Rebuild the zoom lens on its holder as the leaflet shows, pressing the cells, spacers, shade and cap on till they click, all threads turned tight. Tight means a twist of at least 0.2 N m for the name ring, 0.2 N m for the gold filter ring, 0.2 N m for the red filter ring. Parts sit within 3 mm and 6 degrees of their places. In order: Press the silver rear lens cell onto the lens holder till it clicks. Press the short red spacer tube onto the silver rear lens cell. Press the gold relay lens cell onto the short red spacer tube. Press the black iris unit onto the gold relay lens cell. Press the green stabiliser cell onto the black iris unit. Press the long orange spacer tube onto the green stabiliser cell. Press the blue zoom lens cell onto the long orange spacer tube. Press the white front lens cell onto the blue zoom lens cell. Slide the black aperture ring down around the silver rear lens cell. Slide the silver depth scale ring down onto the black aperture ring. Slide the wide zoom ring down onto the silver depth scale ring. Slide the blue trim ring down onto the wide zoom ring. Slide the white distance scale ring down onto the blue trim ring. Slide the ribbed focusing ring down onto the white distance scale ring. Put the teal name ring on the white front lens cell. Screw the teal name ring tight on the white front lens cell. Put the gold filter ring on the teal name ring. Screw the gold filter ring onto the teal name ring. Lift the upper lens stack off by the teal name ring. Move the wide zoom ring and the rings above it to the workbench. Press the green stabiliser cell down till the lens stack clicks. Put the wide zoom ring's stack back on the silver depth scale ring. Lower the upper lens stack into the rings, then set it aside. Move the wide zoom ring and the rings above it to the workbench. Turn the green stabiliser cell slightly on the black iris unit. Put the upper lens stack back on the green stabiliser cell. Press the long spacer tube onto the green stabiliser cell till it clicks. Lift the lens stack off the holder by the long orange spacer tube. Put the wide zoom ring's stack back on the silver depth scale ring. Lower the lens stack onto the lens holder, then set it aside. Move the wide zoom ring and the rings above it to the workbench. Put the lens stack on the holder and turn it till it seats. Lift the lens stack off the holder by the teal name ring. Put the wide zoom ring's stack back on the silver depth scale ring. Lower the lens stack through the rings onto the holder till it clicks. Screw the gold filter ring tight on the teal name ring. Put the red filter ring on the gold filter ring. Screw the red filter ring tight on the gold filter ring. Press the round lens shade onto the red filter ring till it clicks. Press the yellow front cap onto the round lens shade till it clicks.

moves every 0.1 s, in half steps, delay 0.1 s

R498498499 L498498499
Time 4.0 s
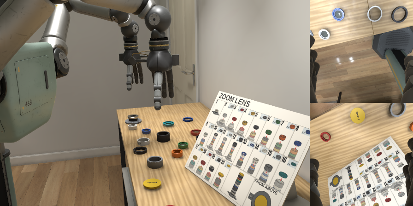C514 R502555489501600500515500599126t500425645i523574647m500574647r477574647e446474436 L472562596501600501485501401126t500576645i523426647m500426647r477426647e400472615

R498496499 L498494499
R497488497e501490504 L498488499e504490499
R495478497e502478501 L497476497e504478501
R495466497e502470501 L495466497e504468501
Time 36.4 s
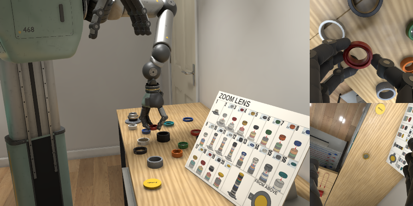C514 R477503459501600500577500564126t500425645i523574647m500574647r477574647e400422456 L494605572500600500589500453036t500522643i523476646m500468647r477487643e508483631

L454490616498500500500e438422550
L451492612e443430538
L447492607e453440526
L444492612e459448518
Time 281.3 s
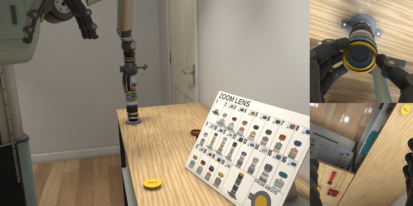C514 R446503438501600500577500564126t500425645i523574647m500574647r477574647e369422436 L464585663500600501535501406046t500530644i523475646m500466647r477473646e468455613

hold
L498514499
L498516499
hold
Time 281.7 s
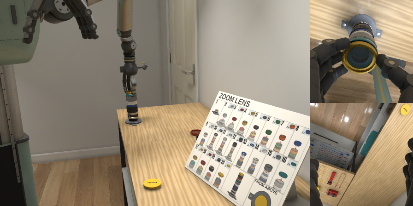C514 R446503438501600500577500564126t500425645i523574647m500574647r477574647e369423436 L464585664500600501535501406046t500530644i523475646m500466647r477473646e468455613

Lm500515497r500509498
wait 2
L495518497500500502500
hold
L497518497500500500500
hold
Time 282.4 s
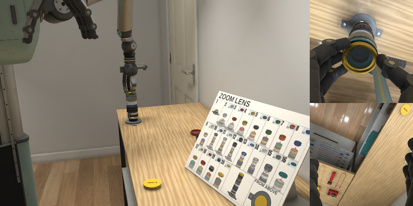C514 R446503437501600500577500564126t500425645i523574647m500574647r477574647e369422436 L464585663499600502535502406047t500530644i523476645m500466647r477473646e469455613

hold
L496512499
L496510499496500499500
L498506499
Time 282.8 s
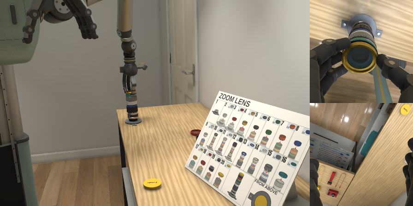C514 R446503438501600500577500564126t500425645i523574647m500574647r477574647e369422436 L464585663499600502535502406047t500530644i523476645m500466647r477473646e469455613

L498504499
L495504497
hold
hold
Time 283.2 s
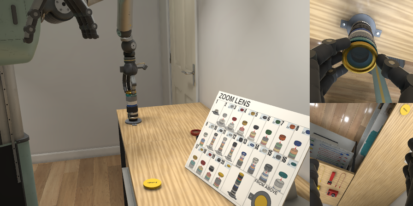C514 R446502438501600500577500564126t500425645i523574647m500574647r477574647e369422436 L464585663500600500535500406047t500530644i523476645m500466647r477473646e468455613

L498504499
hold
L498502499
L498500499
hold
L498500499498502499500
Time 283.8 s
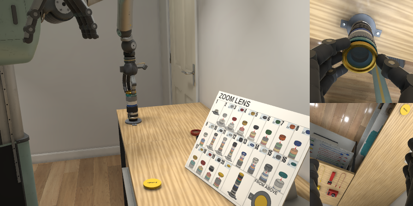C514 R446502438501600500577500564126t500425645i523574647m500574647r477574647e369422435 L464585663499600500535501406047t500530644i523476646m500466647r477473646e468454613

L498498499497510497500
L498500499497520497500
L496500499498526499500
L496500499498526499500
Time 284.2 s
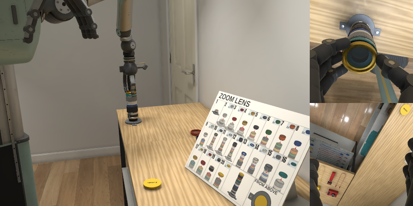C514 R446502438501600500577500564126t500425645i523574647m500574647r477574647e369422435 L464585663501600499526499403046t500530644i523476646m500466647r477473646e469455613

L498500499498516499500
hold
hold
hold
hold
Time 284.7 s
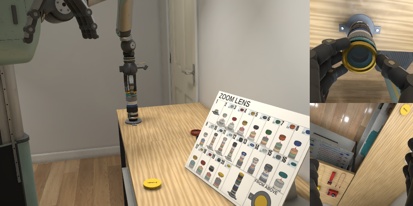C514 R446503438501600500577500564126t500425645i523574647m500574647r477574647e369422435 L464585663501600499516499401047t500530644i523476646m500466647r477473646e469456613

L498500500500490500500
L498500500502478501500
L496500501502474501500
L496500501502478500500
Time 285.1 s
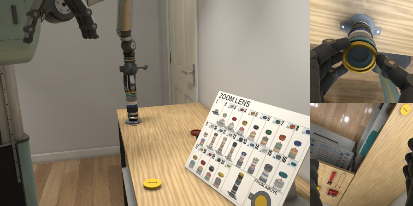C514 R446502438501600500577500564126t500425645i523574647m500574647r477574647e369422435 L464585663500600500524500403046t500530644i523476646m500466647r477473646e469455613

L496500501501496498500
L498500500501516498500
L496500501501524498500
L496500501501524498500
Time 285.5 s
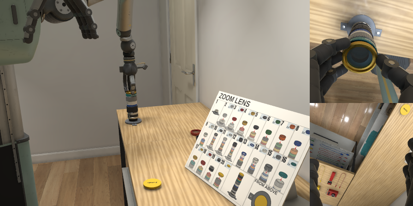C514 R446503438501600500577500564126t500425645i523574647m500574647r477574647e369422435 L464585663501600501525501403046t500530644i523476646m500466647r477473646e469455612

L498500500500516500500
hold
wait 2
L498500500500500498500
hold
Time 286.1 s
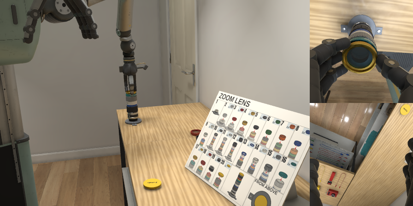C514 R446503438501600500577500564126t500425645i523574647m500574647r477574647e369422435 L464585663501600502516501401046t500530644i523476646m500466647r477473646e470455612

hold
L498500500499488502500
L496500501497478503500
L496500501497474503500
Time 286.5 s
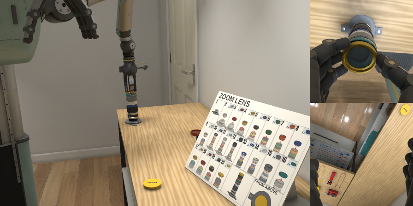C514 R446503438501600500577500564126t500425645i523574647m500574647r477574647e369422435 L464585663501600501517501402046t500530644i523476646m500466647r477473646e470455612

L496500499499478502500
L496500499499496502500
L496500499496516501500
L496500499496524501500
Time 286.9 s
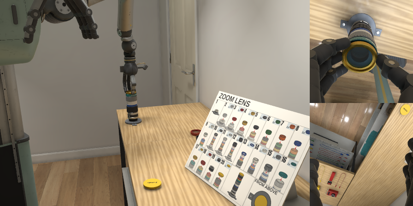C514 R446503438500600500577500564126t500425645i523574647m500574647r477574647e369422435 L464585663499600500532500405046t500530644i523476646m500466647r477473646e469455612

L496500499498524500500e502504500
L498500499498516500500
hold
hold
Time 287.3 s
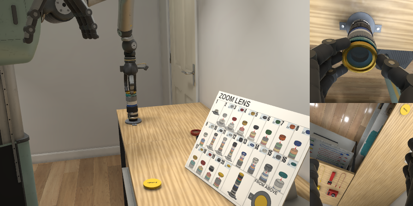C514 R446503438501600500577500564126t500425645i523574647m500574647r477574647e369423435 L463585663498600499517499401046t500530644i523476646m500466647r477473646e470456612

hold
hold
L498500500501490498500
L498500500503478495500
L496500501503474497500
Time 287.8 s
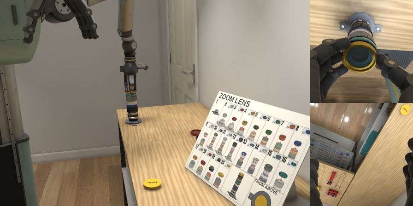C514 R446503438501600500577500564126t500425645i523574647m500574647r477574647e369423435 L464585663498600499519500402046t500530644i523476646m500466647r477473646e469456612

L496500501502476500500
L496500501500496502500
L496500501500516502500
L496500501502524501500
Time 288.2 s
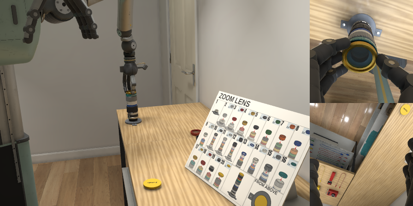C514 R446503438501600500577500564126t500425645i523574647m500574647r477574647e369423435 L464585663499600501532501405046t500530644i523476646m500466647r477473646e469454612

L496500501502524501500
L497500503500516500500
hold
hold
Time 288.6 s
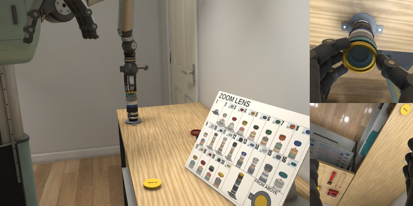C514 R446503438501600500577500564126t500425645i523574647m500574647r477574647e369423435 L464585663498600502517502401046t500530644i523476646m500466647r477473646e470455611

hold
L496500501
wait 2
L498500500498500499500
L498500500497500497500
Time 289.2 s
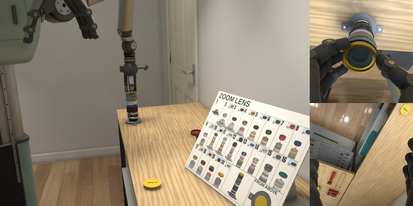C514 R446503438501600500577500564126t500425645i523574647m500574647r477574647e369422435 L463585663499600502516502401046t500530644i523476646m500466647r477473646e470455612

L498502499
L498506499
L498506499
hold
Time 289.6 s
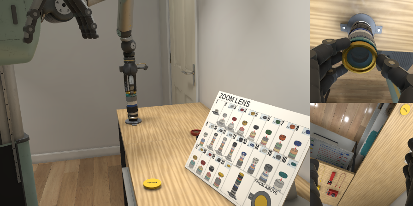C514 R446502438501600500577500564126t500425645i523574647m500574647r477574647e369422435 L463585663500600501516501401047t500530644i523476646m500466647r477473646e470456612

hold
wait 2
L498508499
L498512499
hold
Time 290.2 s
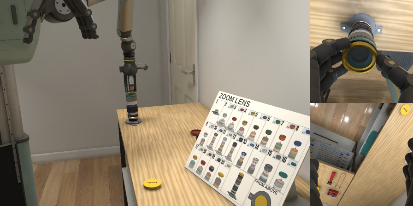C514 R446503438501600500577500564126t500425645i523574647m500574647r477574647e369423435 L463585663500600501516501401047t500530644i523476646m500466647r477473646e470456612

hold
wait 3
L499512496
L499514496
L499516496
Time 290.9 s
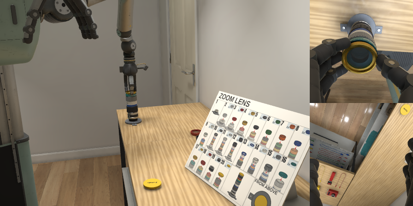C514 R446503438501600500577500564126t500425645i523574647m500574647r477574647e369423436 L464585663500600501516501401047t500530644i523476645m500466647r477473646e470456612

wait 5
L499516496
L499518496
hold
hold
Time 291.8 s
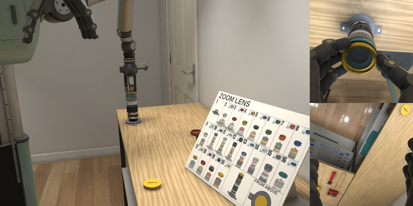C514 R446503438501600500577500564126t500425645i523574647m500574647r477574647e369423436 L464586663500600501516501401047t500530644i523476645m500465647r477472646e470456612

hold
hold
L497514495
L497518495
hold
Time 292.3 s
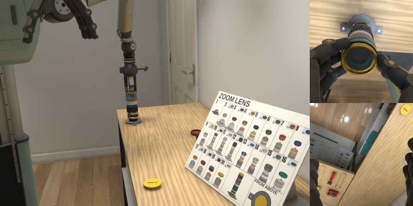C514 R446503438501600500577500564126t500425645i523574647m500574647r477574647e369423436 L464586663500600501516501401047t500530644i523476645m500465647r477472646e470457612

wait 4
L499512496
L498506499
L498502499
L498500500
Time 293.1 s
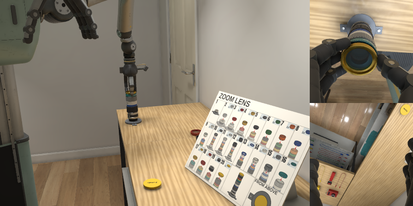C514 R446503438501600500577500564126t500425645i523574647m500574647r477574647e369423436 L464586663500600501516501401047t500530644i523476645m500465647r477473646e470457612

hold
L498500499
hold
hold
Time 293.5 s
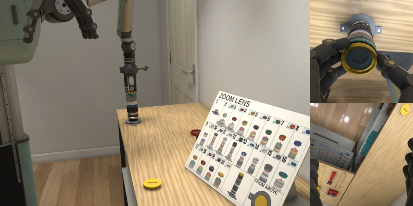C514 R446502438501600500577500564126t500425645i523574647m500574647r477574647e369423435 L464586663500600501516501401047t500530644i523476645m500465647r477472646e470456612

hold
L498498500
L498496500
hold
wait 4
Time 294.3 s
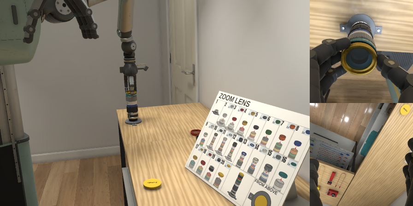C514 R446502438501600500577500564126t500425645i523574647m500574647r477574647e369422435 L464586663500600501516501401047t500530644i523476646m500465647r477472646e470456612

hold
L496496501
hold
hold
L498498500
